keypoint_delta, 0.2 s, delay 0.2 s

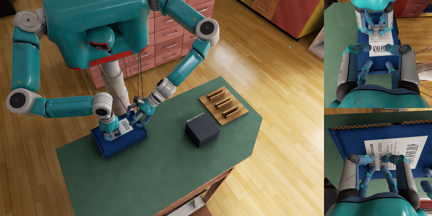R -212 844 469, -1 100 -1, 96 0 -30, 24, tips 0 -20 121, 18 0 120, 0 17 120, -17 0 120. L -124 820 523, -69 62 -37, -72 -55 42, 44, tips 0 29 123, 28 0 123, 0 -29 123, -38 0 124. Base. Camera 918, 1 81 59, 100 -1 0

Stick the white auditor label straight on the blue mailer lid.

R502492498490501504511501498t500496502i506500503m500507503r494500503 L575464537507511501502504506t500500500i500500500m500500500r509500499 B500500500
